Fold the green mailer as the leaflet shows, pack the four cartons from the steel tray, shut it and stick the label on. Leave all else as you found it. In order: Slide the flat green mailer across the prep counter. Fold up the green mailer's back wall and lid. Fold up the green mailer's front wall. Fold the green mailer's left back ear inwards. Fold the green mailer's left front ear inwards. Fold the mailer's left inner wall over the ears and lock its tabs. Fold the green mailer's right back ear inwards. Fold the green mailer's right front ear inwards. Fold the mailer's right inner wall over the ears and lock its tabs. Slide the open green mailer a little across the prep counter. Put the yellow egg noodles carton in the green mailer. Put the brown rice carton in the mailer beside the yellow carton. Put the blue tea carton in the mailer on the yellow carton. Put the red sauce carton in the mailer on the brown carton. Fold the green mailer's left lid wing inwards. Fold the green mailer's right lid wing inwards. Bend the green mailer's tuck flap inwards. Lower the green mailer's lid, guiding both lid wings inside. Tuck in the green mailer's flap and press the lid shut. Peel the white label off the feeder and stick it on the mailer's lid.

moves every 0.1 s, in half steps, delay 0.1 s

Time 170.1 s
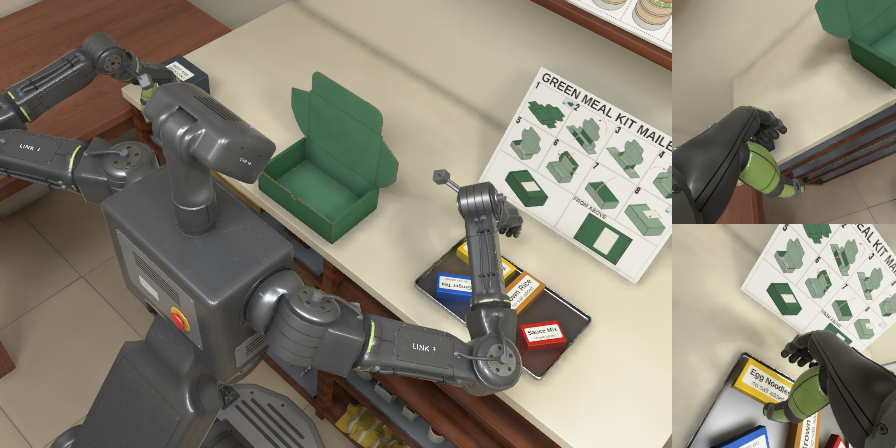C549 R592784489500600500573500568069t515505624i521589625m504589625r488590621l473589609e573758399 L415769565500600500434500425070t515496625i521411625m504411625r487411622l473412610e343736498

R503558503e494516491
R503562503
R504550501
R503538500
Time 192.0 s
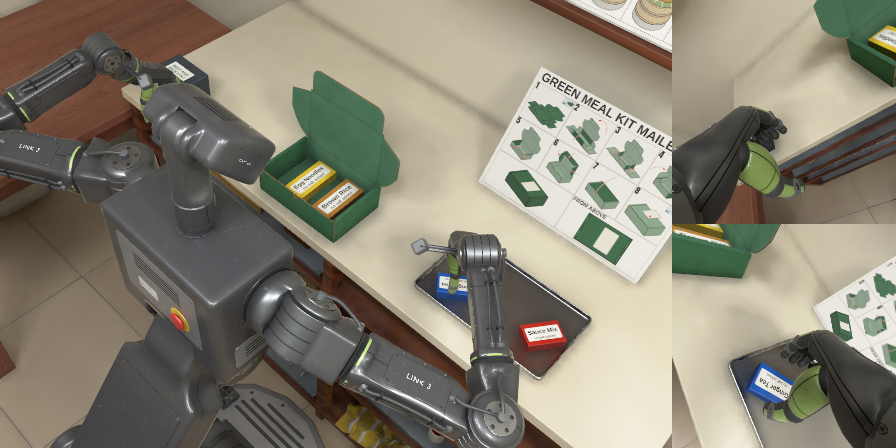C549 R573791470500600500515500599068t515505624i521588626m504588625r487589621l473587610e569755371 L415769565500600500434500425070t515496625i521411625m504411625r487411622l473412610e343736498

R501538501e497504497
R500528500
R500516500
hold
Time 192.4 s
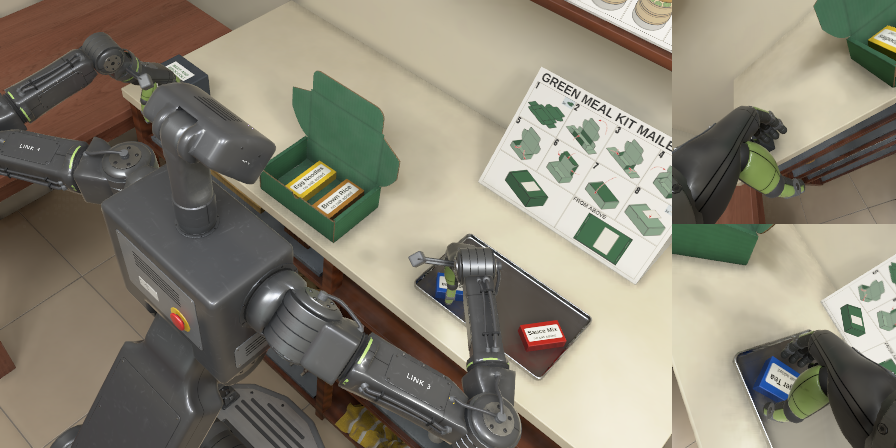C549 R573800470500600500515500599068t515505624i521588626m504588625r487589621l473587610e568757371 L415769565500600500434500425070t515496625i521411625m504411625r487411622l473412610e343736498

hold
hold
Rt500512500i500489500m500488501r500488500l499492500
hold
Rt500511500i500489500m500488500r500488500l499492499
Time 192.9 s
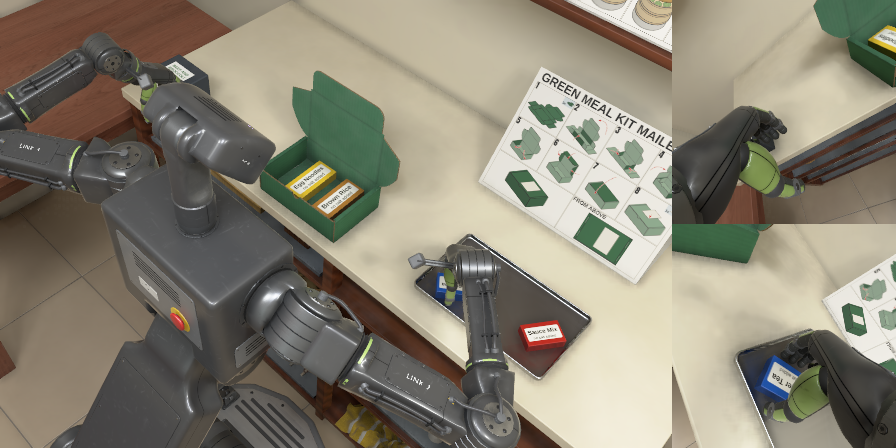C549 R573800470500600500515500599064t515507625i521586626m504586625r487587621l473586610e568757371 L415769565500600500434500425070t515496625i521411625m504411625r487411622l473412610e343736498

Rt500509500r500495500l500494499
Rt500498500i500498500m500500499r500495500l500497500
Rt500508499i500496499m500497499r500499500l500496500
Rt501518496i500491498m501494498r501498500
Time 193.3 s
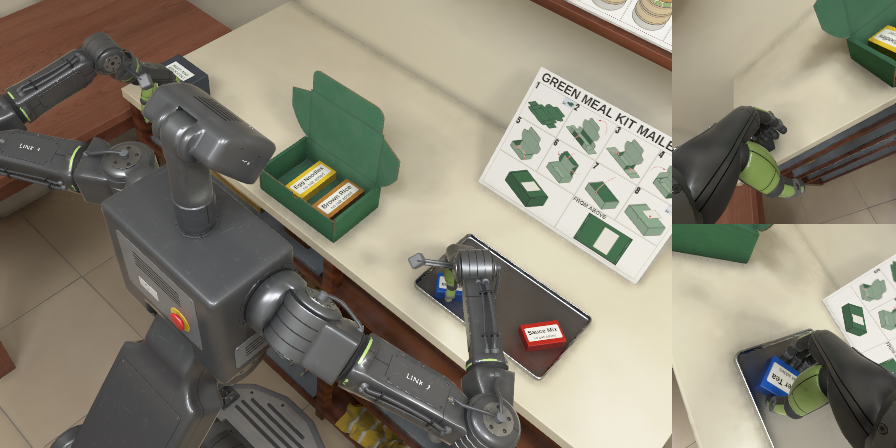C549 R573800470500600500515500599048t515514625i521577626m504577625r487575622l473576609e568757371 L415769565500600500434500425070t515496625i521411625m504411625r487411622l473412610e343736498

Rt501527494i500487497m501492498r501498500
R501490499r500497499
R501474499t501526494i499485497m500490498l500497500
R500454500r500496499
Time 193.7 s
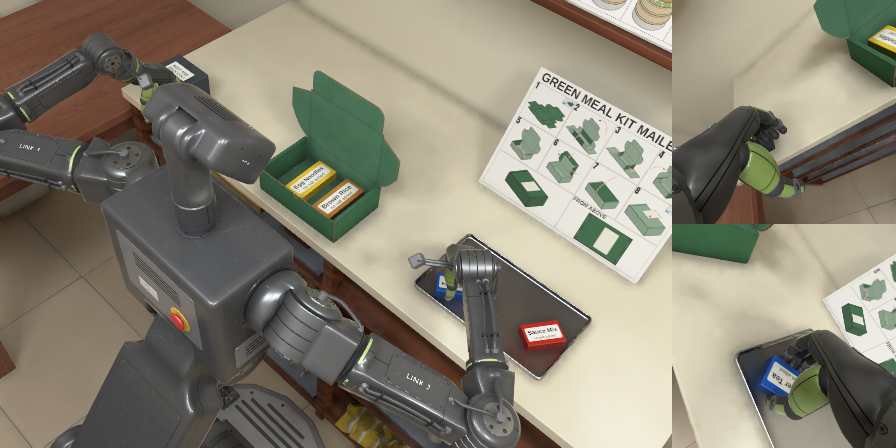C549 R573799470500600500515500599044t516517624i521576625m504576625r487576621l472573609e568756371 L415769565500600500434500425070t515496625i521411625m504411625r487411622l473412610e343736498

R500438500r501497500
R500426500t500526494
R501422499
R501438499
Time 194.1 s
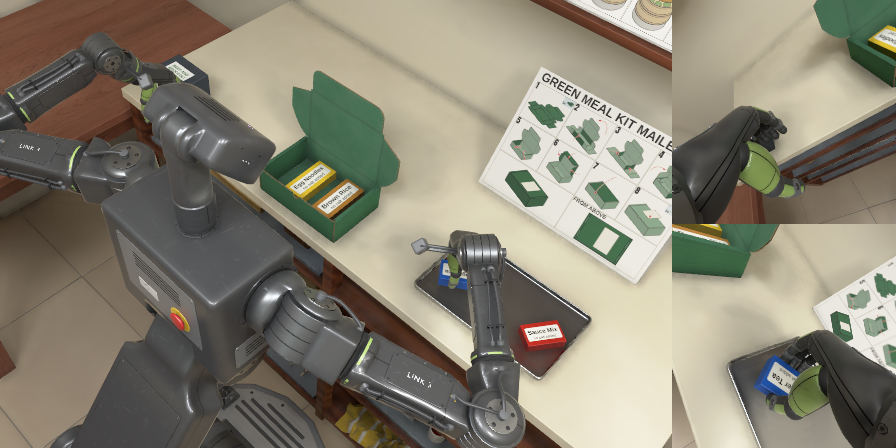C549 R573787470500600501515499599044t516517624i521576625m504575625r488575622l472571609e569753372 L415769565500600500434500425070t515496625i521411625m504411625r487411622l473412610e343736498

R500470500
R500492500
hold
hold
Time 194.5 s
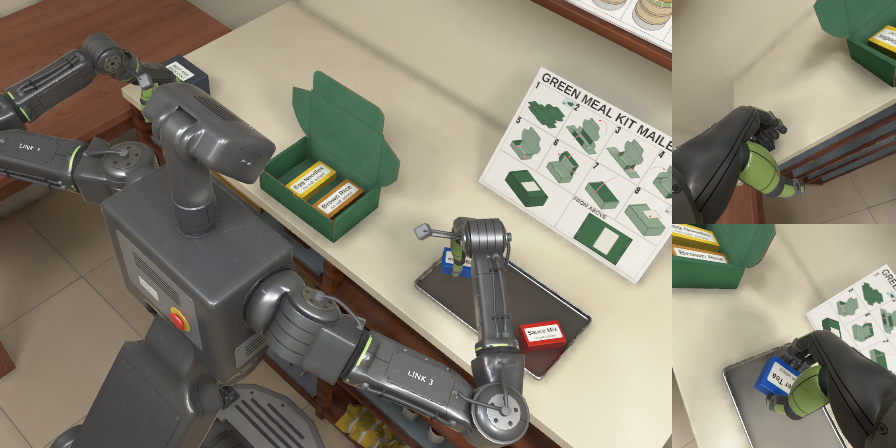C549 R573779470500600500515500599044t516517624i521575625m504575625r488575622l472571609e571751373 L415769565500600500434500425070t515496625i521411625m504411625r487411622l473412610e343736498

R487496513500484500500
R471494525500468500500
R464494532500464500500
R464492532500464500500
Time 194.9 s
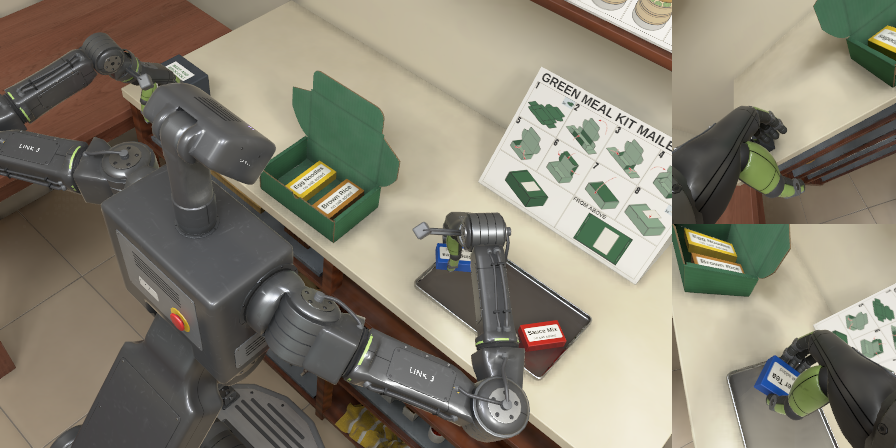C549 R568778475500600500496500600044t516517624i521575625m504575625r488575622l472571609e572753379 L415769565500600500434500425070t515496625i521411625m504411625r487411622l473412610e343736498

R462492532500464500500
R454494531500464500500
R449496531500464500500
R440496531500464500500
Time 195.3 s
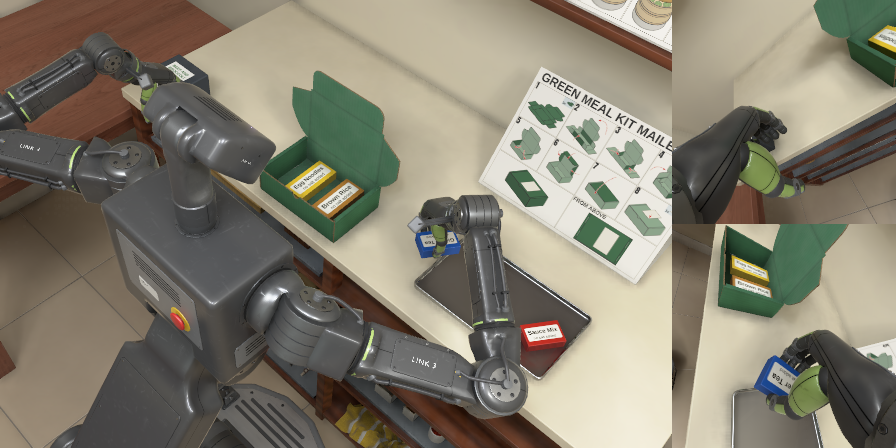C549 R558777482500600500469500595044t516517624i521575625m504575625r488575622l472571609e573756390 L415769565500600500434500425070t515496625i521411625m504411625r487411622l473412610e343736498

R432498533500464500500
R429498536500466500500
R427498543500470500500
R429500550500476500500
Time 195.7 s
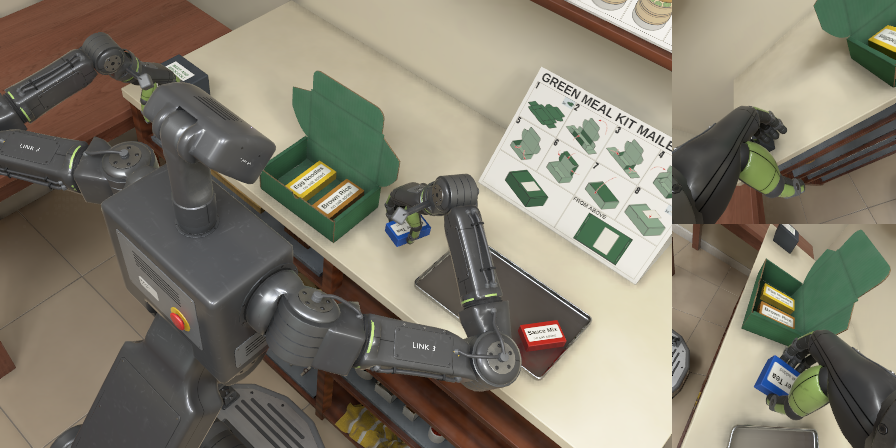C549 R545777489500600500448500586044t516517624i521575625m504575625r488575622l472571609e573758401 L415769565500600500434500425070t515496625i521411625m504411625r487411622l473412610e343736498

R430500557501482501500e488500582
R432500564501486501500
R431500570501490501500
R429500573500492500500t499526494i500486498r500496499
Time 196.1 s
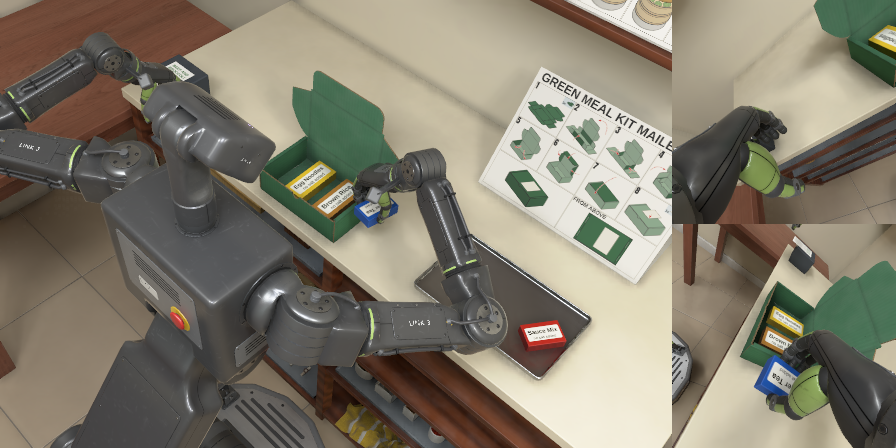C549 R527777505500600500437500578044t516517624i521575625m504575625r488575622l472571609e569759424 L415769565500600500434500425070t515496625i521411625m504411625r487411622l473412610e343736498

R431500573501492499500
R431500573503492500500
R431500573503492500500
R430500571501492501500
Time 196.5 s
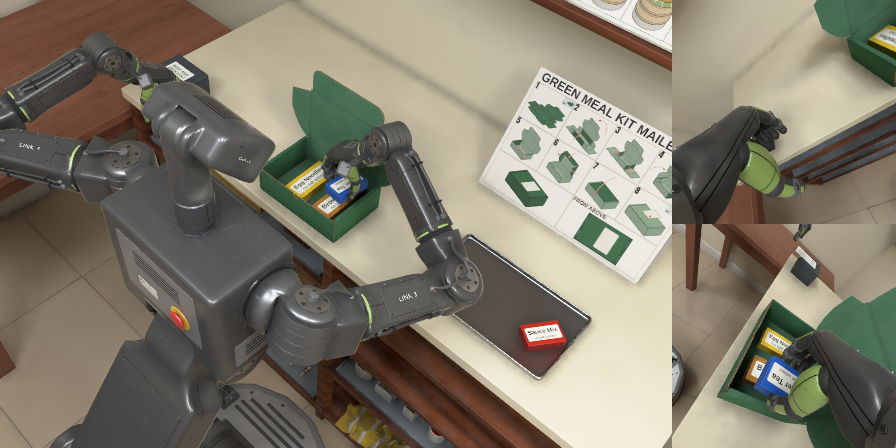C549 R514778519500600500433500574044t515517624i521575625m504575625r488575621l472571609e563758438 L415769565500600500434500425070t515496625i521411625m504411625r487411622l473412610e343736498

R434500570501492501500
R436504569503492500500
R449520556501492499500
R466538542501492499500e466494534
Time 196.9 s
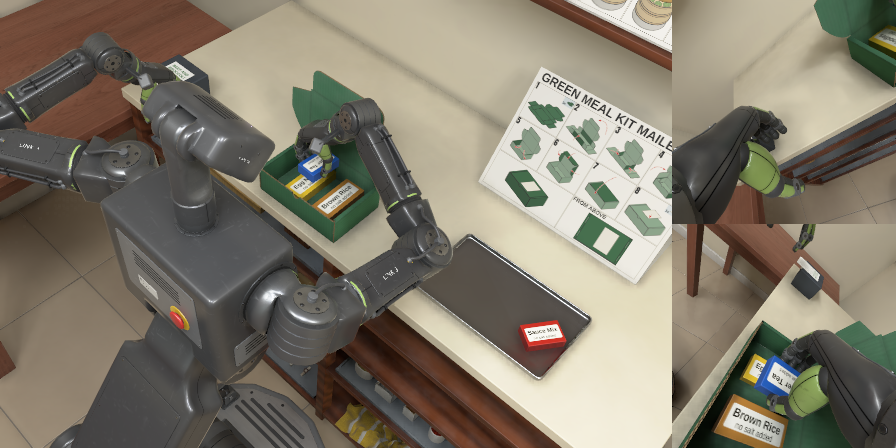C549 R498780536500600499427501569044t515517624i521575625m504575625r488575621l472571609e548755457 L415769565500600500434500425070t515496625i521411625m504411625r487411622l473412610e343736498

R487552524503492500500e487498513
R500556508501494501500e494512500
R506550500
R503538497
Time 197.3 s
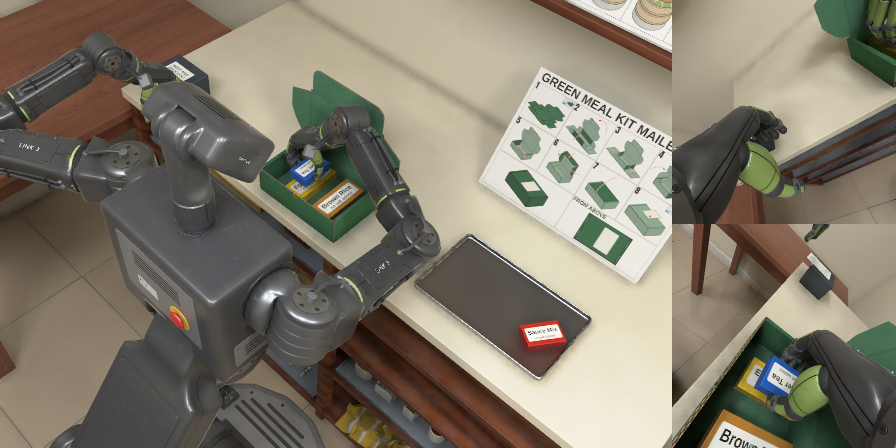C549 R497792540500600499425500566044t515517624i521575625m504575625r488575621l472571609e546757458 L415769565500600500434500425070t515496625i521411625m504411625r487411622l473412610e343736498

R500520497
hold
R501498499501500499500
hold
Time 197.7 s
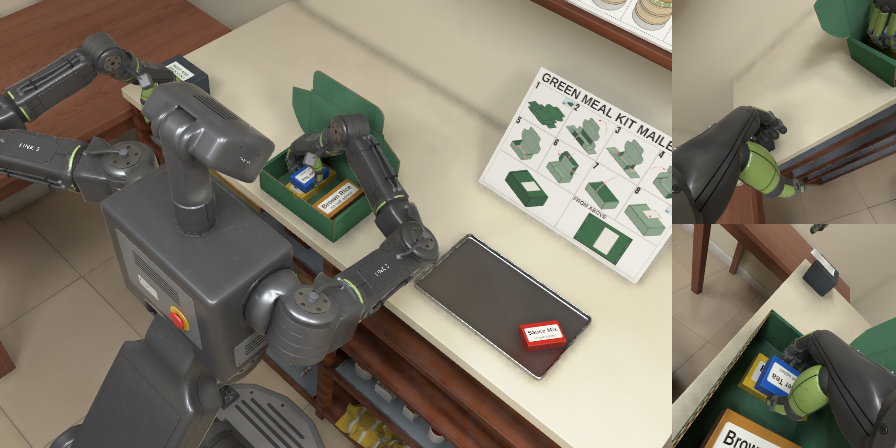C549 R496795540500600500425500566044t515516624i521575625m504575625r488575621l472571609e546759458 L415769565500600500434500425070t515496625i521411625m504411625r487411622l473412610e343736498

Rt500520496i500490498m500493498r500498500
Rt500507499i500497499m500498499r500499500
Rt500499500i500501500m500501500r500501500l500501500
Rt500497500i500503500m500503500r500503500l500504500
Rt500496500i500505500m500505500r500505500l500506500
Rt500495500i500507500m500507500r500507500l500513500
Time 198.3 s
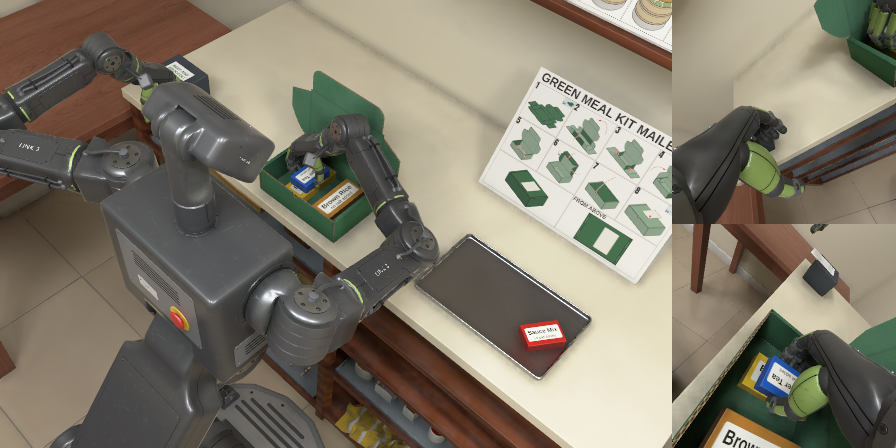C549 R497795540500600500425500566049t515513624i521578625m504578625r487577622l472573609e546759458 L415769565500600500434500425070t515496625i521411625m504411625r487411622l473412610e343736498

Rt500497500i500504500m500504500r500505500
Rt500499500
R500494497
R499470496t500501500
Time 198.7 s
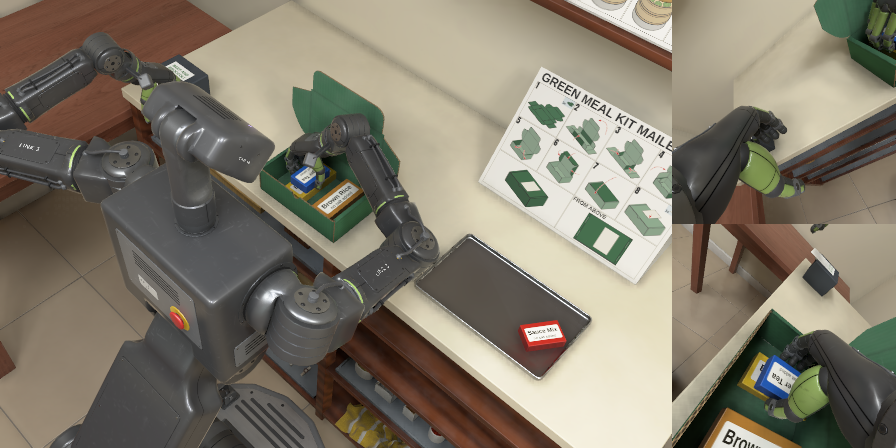C549 R497795540500600500425500566058t515510624i521583625m504583625r487583622l472585609e546759458 L415769565500600500434500425070t515496625i521411625m504411625r487411622l473412610e343736498

R500444492500502500500
R504430479500506500500
R514434463500508500500t500495500i500505500m500506500r500506500l500505499
R536454445500508500500l501504500
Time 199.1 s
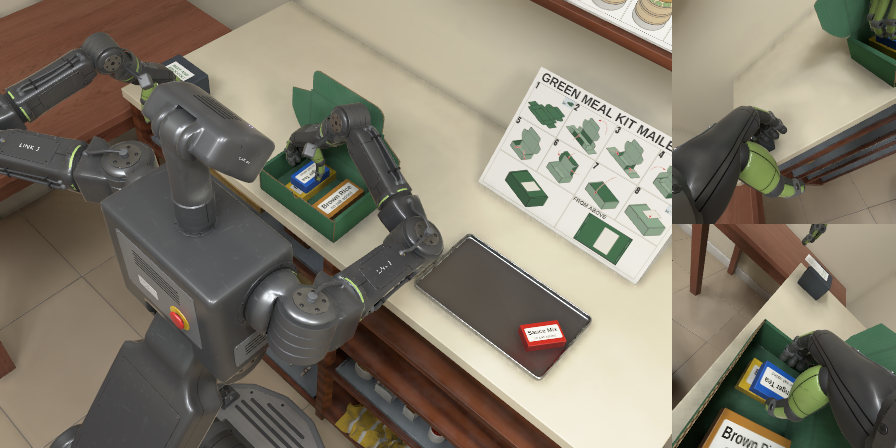C549 R497785538500600500426500567057t515511624i521583625m504583625r487583622l472585609e548755458 L415769565500600500434500425070t515496625i521411625m504411625r487411622l473412610e343736498

R559474431500508500500
R570490423499506501500e560504427
R574496421499504501500i500501500l500501500
R574496421499504501500
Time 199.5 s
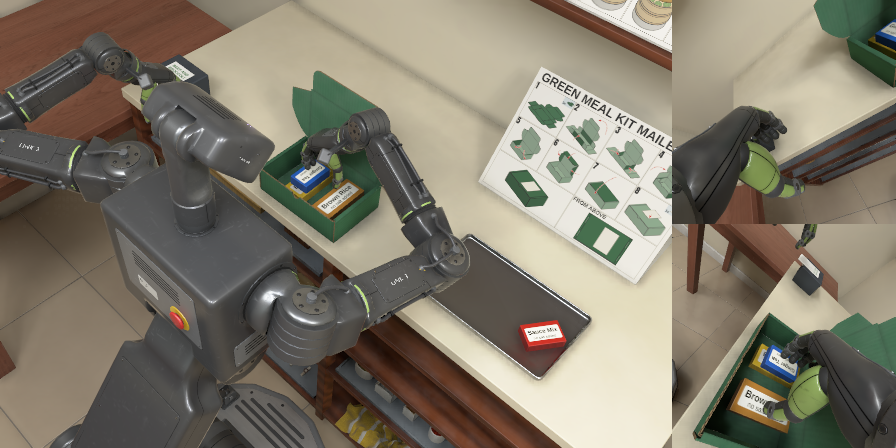C549 R508778525500600500430500571067t515506624i521588625m504588625r487589622l473589609e560754445 L415769565500600500434500425070t515496625i521411625m504411625r487411622l473412610e343736498

R574496421499506501500
R573496423499506499500
R574496421499506499500
R576496423499506501500
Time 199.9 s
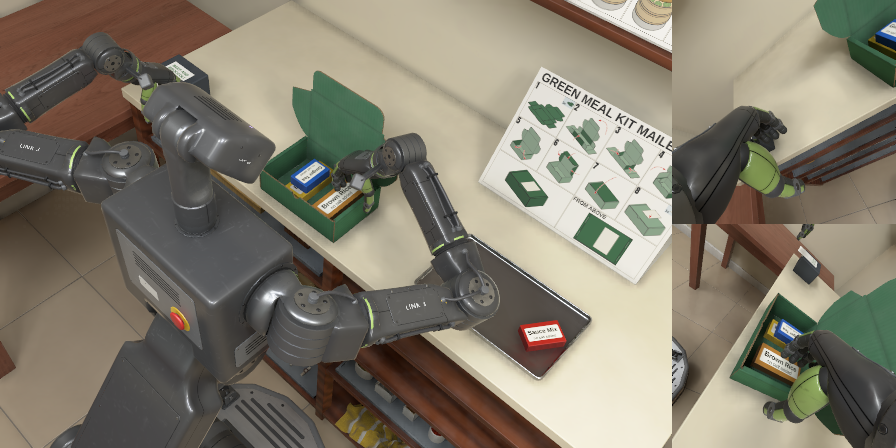C549 R526778506500600501434500575068t515506624i521588625m504588625r487589622l473589609e571756422 L415769565500600500434500425070t515496625i521411625m504411625r487411622l473412610e343736498

R578496426499508501500
R583498436500512500500
R588498447500518500500
R595498457497522500500e508480431
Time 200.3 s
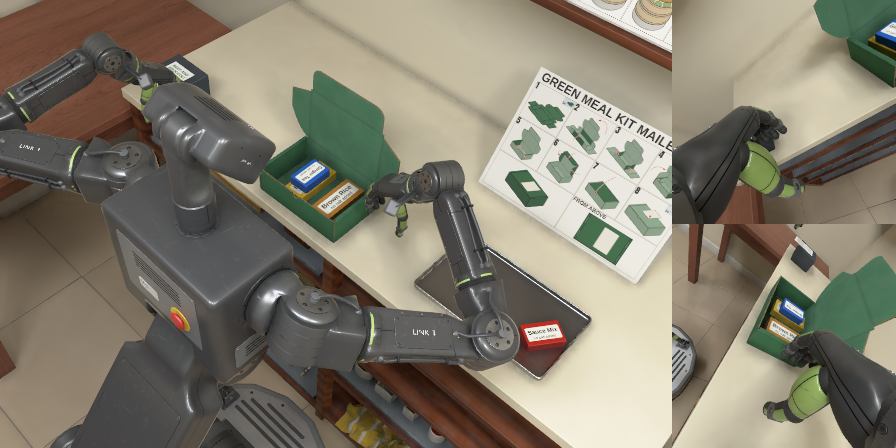C549 R544777491500600501440499580068t515506624i521588625m504588625r487589622l473589609e574755402 L415769565500600500434500425070t515496625i521411625m504411625r487411622l473412610e343736498

R601498463497526500500e505480439
R598502460500524500500
R594506453500522500500
R590506446500518500500
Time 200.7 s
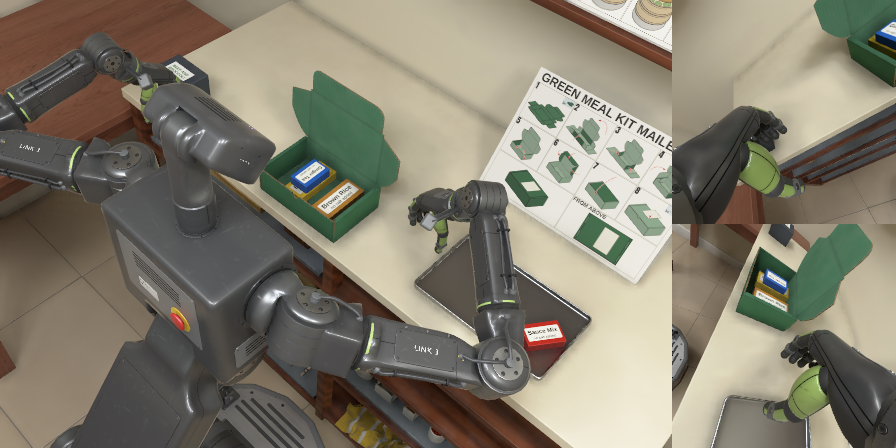C549 R565778482500600500455500589068t515506624i521588625m504588625r487589622l473589609e574752389 L415769565500600500434500425070t515496625i521411625m504411625r487411622l473412610e343736498

R585508439500516500500
R583510433500514500500
R581512431499514499500
R581512431499514499500
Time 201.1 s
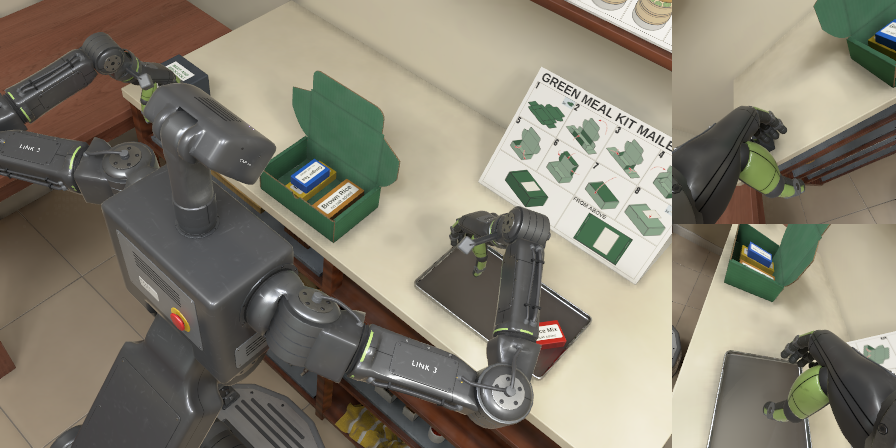C549 R583780469499600500466500594068t515506624i521588625m504588625r487589622l473589609e572750377 L415769565500600500434500425070t515496625i521411625m504411625r487411622l473412610e343736498

R583510433500512500500
R583510433500512500500
R583512433499514499500e492482472
R583512433499514499500
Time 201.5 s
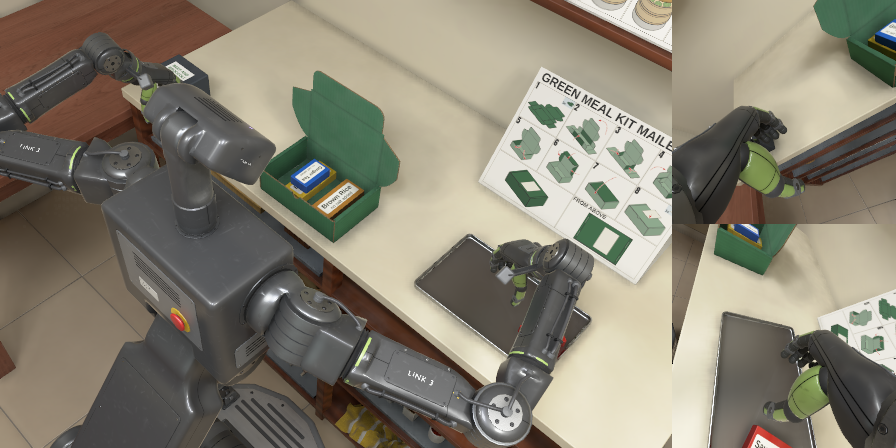C549 R601782454499600500475500597068t515506624i521588625m504588625r487589622l473589609e570747369 L415769565500600500434500425070t515496625i521411625m504411625r487411622l473412610e343736498

R576508437501512499500
R547506459
R516502487499502499500
hold
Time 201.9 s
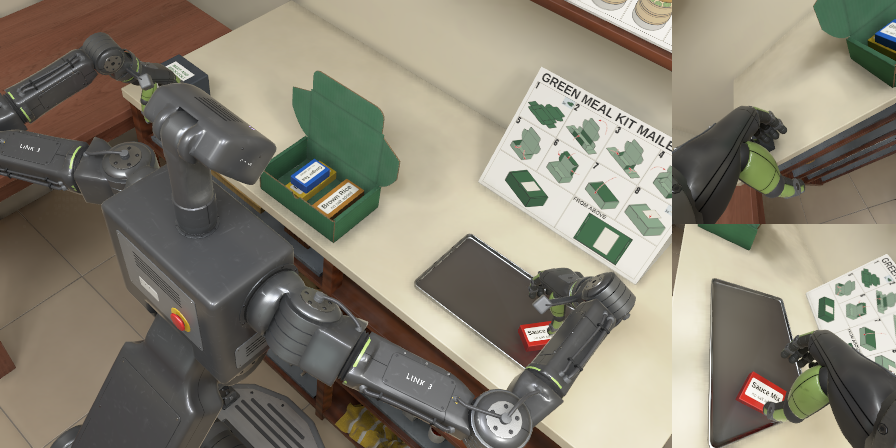C549 R614784443500600501482499598068t515506624i521588625m504588625r487589622l473589609e569746368 L415769565500600500434500425070t515496625i521411625m504411625r487411622l473412610e343736498

hold
R499498501500500500500
hold
R499516496
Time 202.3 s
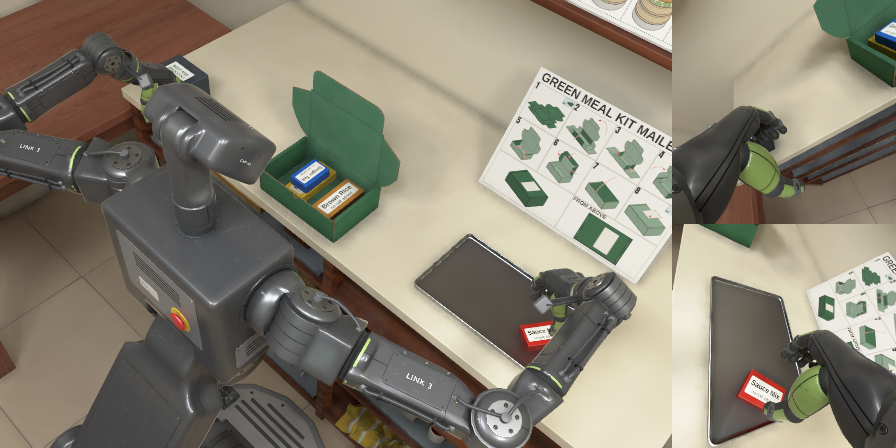C549 R614784443500600500482500598068t515506624i521588625m504588625r487589622l473589609e569746368 L415769565500600500434500425070t515496625i521411625m504411625r487411622l473412610e343736498

R497544489
R496560484
R496556487
R499544493
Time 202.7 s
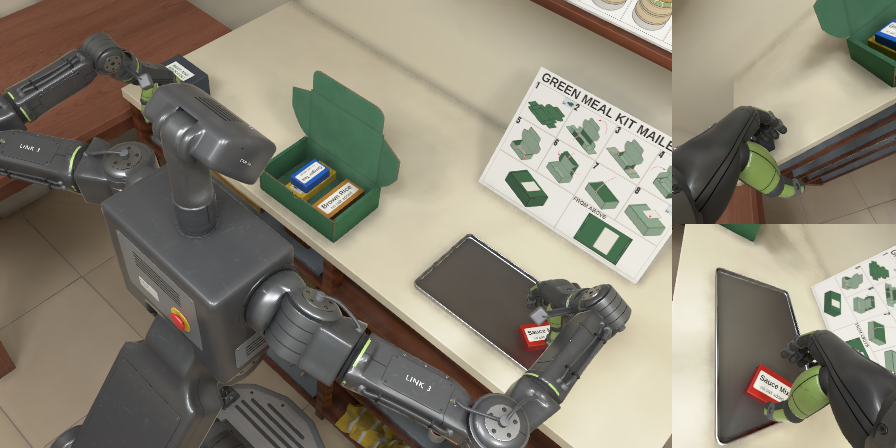C549 R613792441500600500482500598068t515506624i521588625m504588625r487589622l473589609e568748366 L415769565500600500434500425070t515496625i521411625m504411625r487411622l473412610e343736498

R500534497
R499522501
R499510501
hold
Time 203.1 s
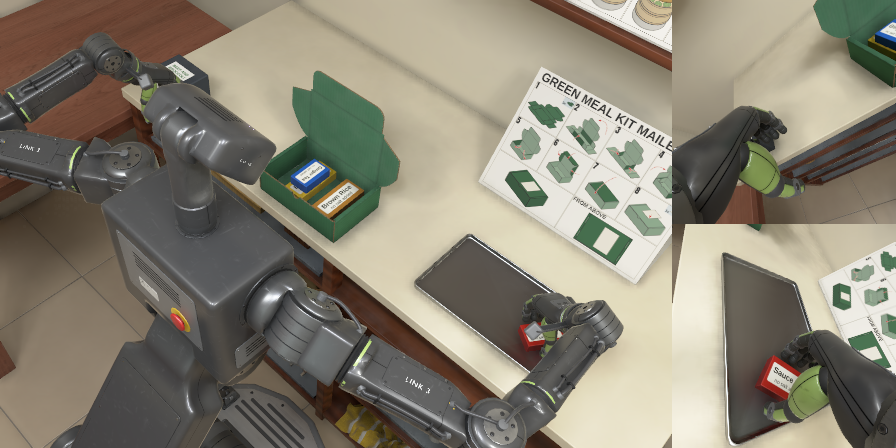C549 R613800440500600500482500598068t515506624i521588625m504588625r487589622l473589609e567750365 L415769565500600500434500425070t515496625i521411625m504411625r487411622l473412610e343736498

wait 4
R500498503
hold
hold
hold
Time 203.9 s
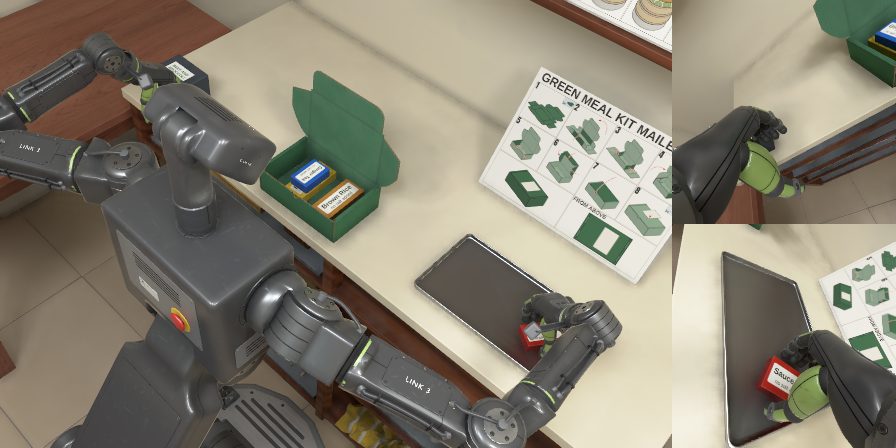C549 R613800441500600500482500598068t515506624i521588625m504588625r487589622l473589609e567750365 L415769565500600500434500425070t515496625i521411625m504411625r487411622l473412610e343736498

Rt500512500i500488500m500488500r500488500l500490500
hold
Rt500512500i500488500m500488500r500488500l499490499
Rt500499500i500499500m501500500l499495499
Rt500508499i500496499m500499499r500499500
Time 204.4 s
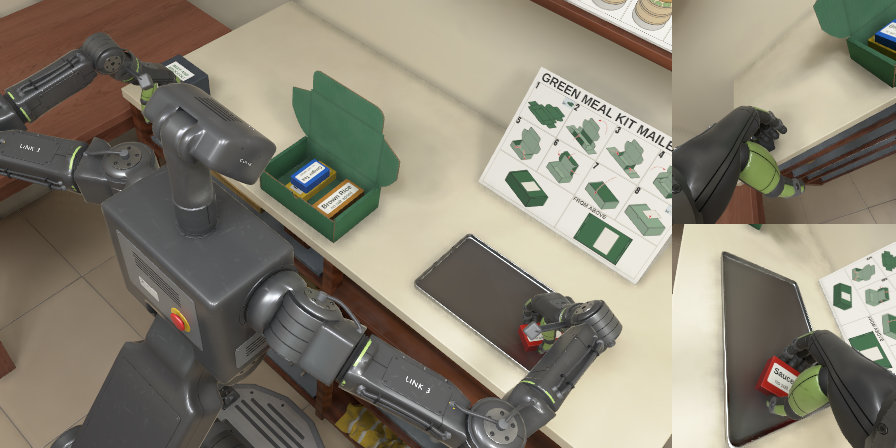C549 R613800441500600500482500598047t515515625i521577626m504577625r487577622l472578609e567750365 L415769565500600500434500425070t515496625i521411625m504411625r487411622l473412610e343736498

Rt501519497i500492499m500497499r500498500
Rt501525495i499488498m500494499r500496499
hold
R500490500t501525494i500483497m500491498r501495499l500497500
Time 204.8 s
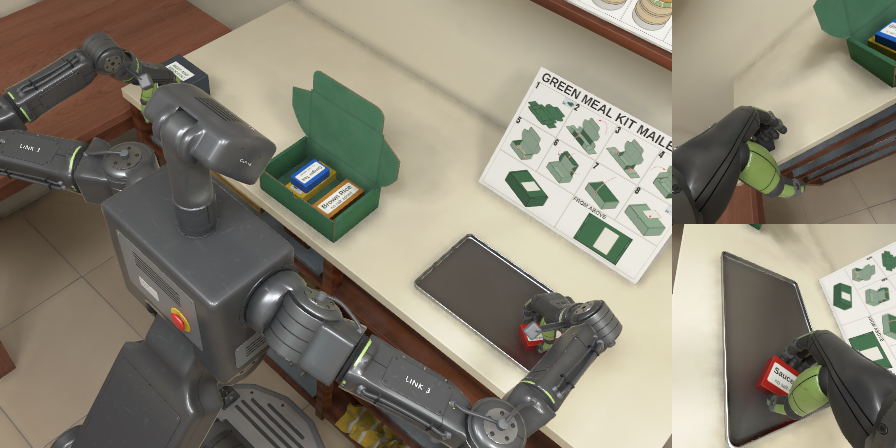C549 R613800441500600500482500598045t516518624i521577625m504577625r487576622l472576609e567750365 L415769565500600500434500425070t515496625i521411625m504411625r487411622l473412610e343736498

R500472500
R500452500
R499436499t500525494i499485497
R500426500
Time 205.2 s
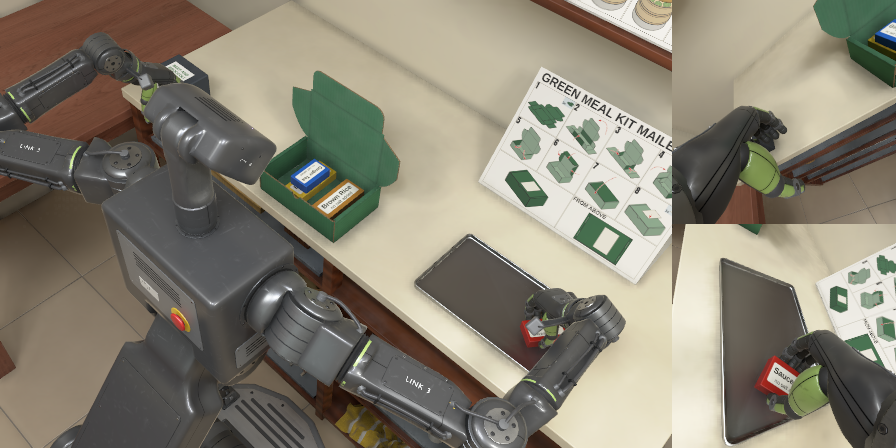C549 R613794441500600500482500598044t516517624i521576625m504576625r488575622l472573609e568748365 L415769565500600500434500425070t515496625i521411625m504411625r487411622l473412610e343736498

R500420500
R500438500
R500468500
hold
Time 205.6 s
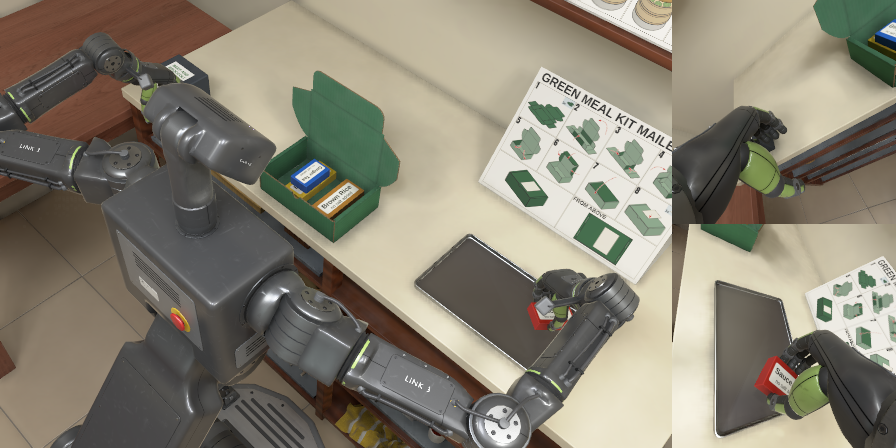C549 R613780441500600500482500598044t515517624i521576625m503576625r488573621l472573609e569745366 L415769565500600500434500425070t515496625i521411625m504411625r487411622l473412610e343736498

hold
hold
hold
R464498529500494500500
R432496559500490500500e503500506
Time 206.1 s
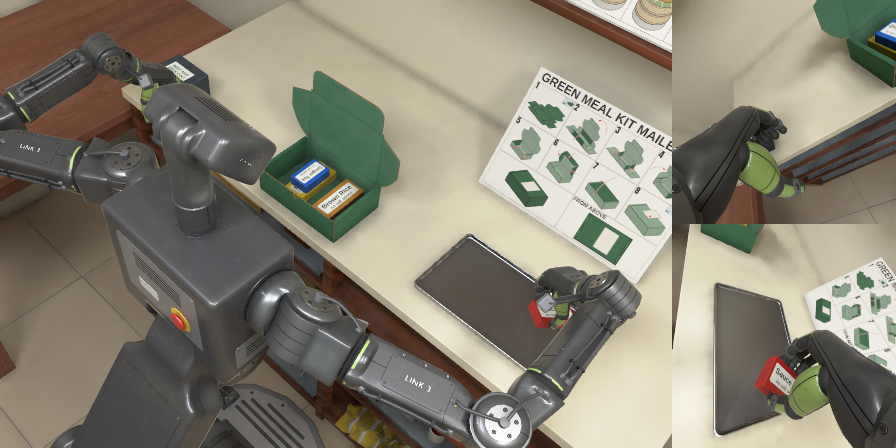C549 R612779441500600500482500598044t515517624i521576625m503576625r488572621l472573609e569745366 L415769565500600500434500425070t515496625i521411625m504411625r487411622l473412610e343736498

R419496571500488500500
R417494573500486500500
R417494570500486500500
R419494569501488501500
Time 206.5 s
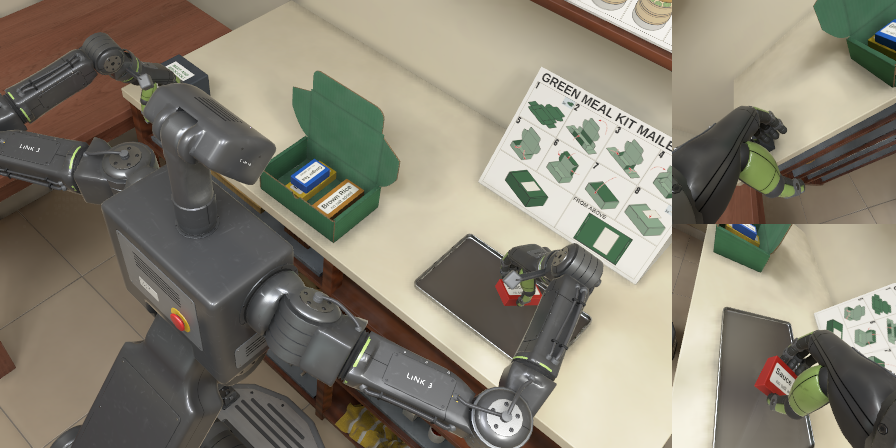C549 R595778457500600500472500596044t515517624i521576625m503576625r488572621l472573609e571747371 L415769565500600500434500425070t515496625i521411625m504411625r487411622l473412610e343736498

R420496567501488501500
R419496569500486500500
R419494569500486500500
R419494569501486501500e512508561
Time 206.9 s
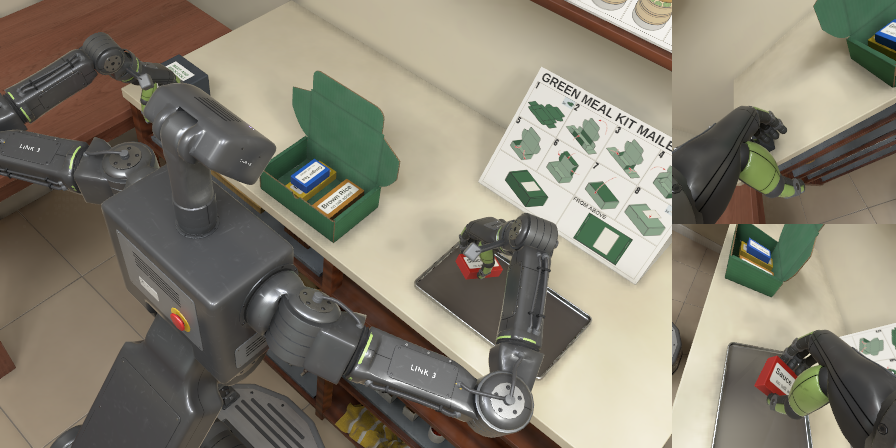C549 R577778472500600500463500593044t515517624i521576625m503576625r488572621l472573609e573751382 L415769565500600500434500425070t515496625i521411625m504411625r487411622l473412610e343736498

R416496560501484501500i500484497m501492498r499498500
R413496552500480500500
R408498543500476500500
R405498540501474501500
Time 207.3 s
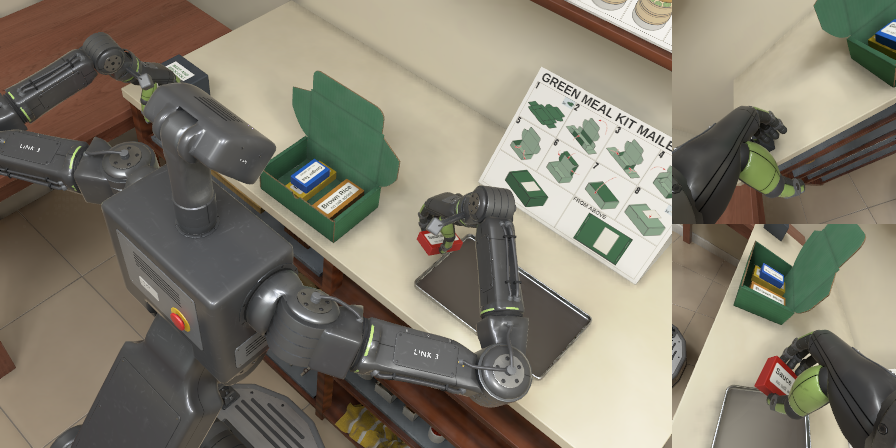C549 R561777483500600500453500588044t515517624i521576625m504576625r487572621l472573609e575752393 L415769565500600500434500425070t515496625i521411625m504411625r487411622l473412610e343736498

R406498542501476501500
R412500547500478500500
R419500557500482500500
R426502567500488500500
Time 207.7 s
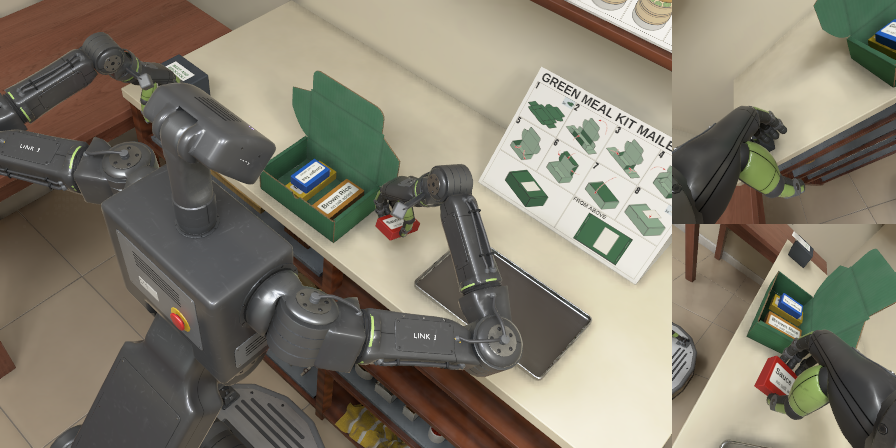C549 R538777495500600500436500577044t515517624i521576625m504576625r487572621l472573609e573755413 L415769565500600500434500425070t515496625i521411625m504411625r487411622l473412610e343736498

R430500574501490501500
R431500576503492500500
R431502576503492500500e465490590
R434504573501492501500
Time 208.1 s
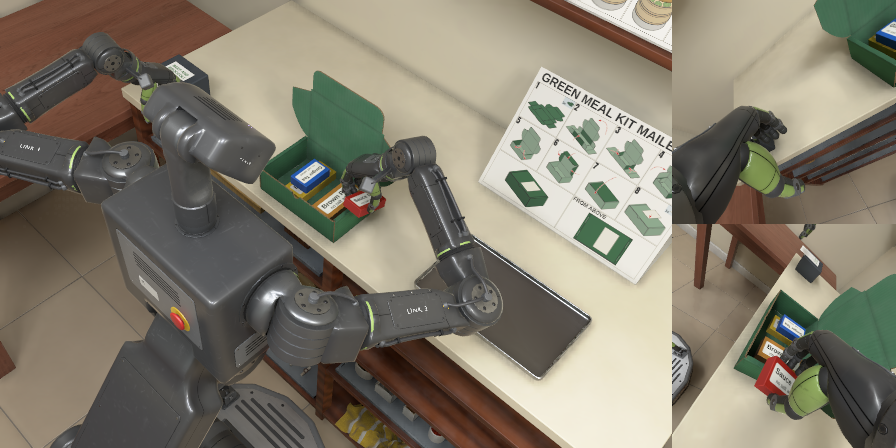C549 R524778510500600499431500573044t515517624i521576625m504576625r487572621l472573609e569756429 L415769565500600500434500425070t515496625i521411625m504411625r487411622l473412610e343736498

R449518562500492500500
R463536548501492499500
R481552527503492500500
R496560510501494501500
